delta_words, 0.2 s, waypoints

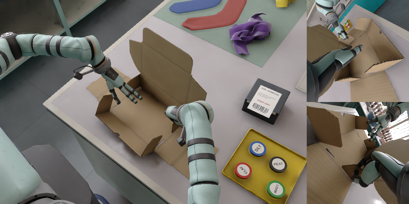R 27 876 525, 15 98 15, -71 0 70, 0, tips 14 30 90, 17 41 91, 5 38 53. L -181 850 637, -8 100 4, -90 -9 42, 40, tips 58 -73 73, 29 -123 78, 3 -130 85. Base. Camera 924, -5 82 57, 100 6 0

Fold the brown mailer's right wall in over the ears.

R right 1 down 6 tipaway 0 open 1t503511495i501491494m500500500 L left 80 near 20 tipnear 6 cw 5 tipright 11 open 1t500500500i500500500m501498498 B500501500
